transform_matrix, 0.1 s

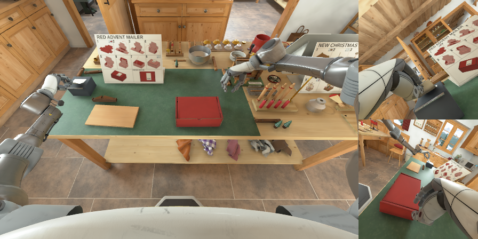R 674 -261 929, -19 12 -97, 18 98 9, 20, tips 16 33 134, 25 69 136, 6 69 135, -11 70 132. L 780 647 883, 74 -1 -67, -67 1 -74, 0, tips 18 -46 132, 24 -57 135, 6 -58 134, -11 -52 129. Base. Head 0 54. Camera 129 1 1427, 58 0 -82, 0 -100 0
right matrix: -0.966 0.176 -0.189 0.674 0.155 0.980 0.121 -0.261 0.206 0.087 -0.975 0.929; gripper: 0.020; thumb: 0.016 0.033 0.134; index: 0.025 0.069 0.136; middle: 0.006 0.069 0.135; ring: -0.011 0.070 0.132
left matrix: -0.017 -0.674 0.739 0.780 -1.000 0.011 -0.013 0.647 0.000 -0.739 -0.674 0.883; gripper: 0.000; thumb: 0.018 -0.046 0.132; index: 0.024 -0.057 0.135; middle: 0.006 -0.058 0.134; ring: -0.011 -0.052 0.129
base: 0.000 0.000 0.000
head: 0.000 0.949

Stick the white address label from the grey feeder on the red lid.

right matrix: -0.966 0.176 -0.188 0.674 0.155 0.980 0.122 -0.261 0.206 0.089 -0.974 0.929
left matrix: -0.018 -0.673 0.740 0.788 -1.000 0.011 -0.014 0.647 0.001 -0.740 -0.673 0.907; thumb: 0.018 -0.059 0.127; index: 0.022 -0.047 0.130; middle: 0.006 -0.053 0.132; ring: -0.011 -0.053 0.130
